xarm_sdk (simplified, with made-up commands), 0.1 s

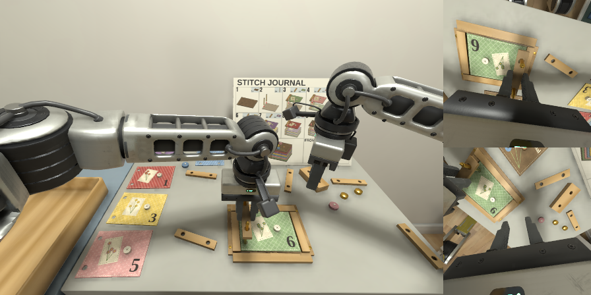R 400 -271 147, 0 0 -100, 78 -62 0, 34. L 384 -115 72, 0 -1 -100, 19 98 0, 19. Base. Head -10 36. Camera 126 -15 453, 80 -14 -58, -17 -99 0
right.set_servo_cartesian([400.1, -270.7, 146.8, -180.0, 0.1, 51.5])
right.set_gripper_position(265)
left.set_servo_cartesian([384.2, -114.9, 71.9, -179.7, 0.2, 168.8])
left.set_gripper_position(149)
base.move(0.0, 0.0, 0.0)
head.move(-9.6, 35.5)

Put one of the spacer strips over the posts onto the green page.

right.set_servo_cartesian([400.2, -270.7, 146.7, -180.0, 0.1, 51.5])
left.set_servo_cartesian([384.1, -114.9, 43.9, -179.7, 0.3, 168.7])
left.set_gripper_position(0)
base.move(0.0, -0.1, 0.0)
